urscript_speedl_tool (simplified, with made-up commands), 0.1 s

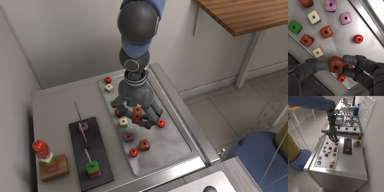R -29 622 457, -1 100 0, 91 0 -40, 26, tips 0 -26 158, 15 23 160, -15 23 160. Camera 1548, -1 74 67, 100 1 0

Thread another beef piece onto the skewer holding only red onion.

speedl(in_tool([-0.052, -0.171, -0.136, -0.02, 0.00, -0.82]), a=5)
rq_move(235)
set_thumb([0.000, 0.000, 0.000])
set_index([0.000, 0.000, 0.000])
set_middle([0.000, 0.000, 0.000])
